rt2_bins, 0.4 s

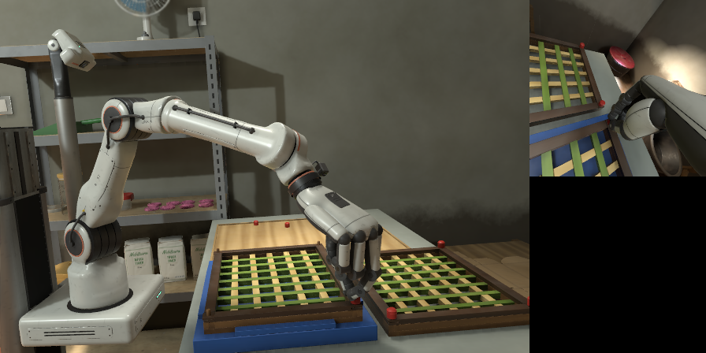R 702 -335 854, 2 -1 -100, 78 -63 2, 0, tips 22 57 176, 34 74 178, 9 71 178, -14 58 87, -30 57 79. Base. Camera 593 -1077 1171, -6 99 -14, 100 5 -6

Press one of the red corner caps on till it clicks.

0 128 128 140 128 128 128 226 128 116 129 129 140 129 128 142 130 128 128 131 128 127 132 128 128 128
